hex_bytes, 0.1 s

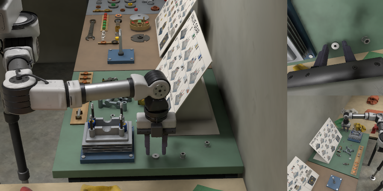R 27 864 1130, 0 100 0, 100 0 2, 36. Base. Camera 890, -1 51 86, 100 1 0

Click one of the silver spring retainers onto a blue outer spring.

7FC7FE822800800800AB4800800800
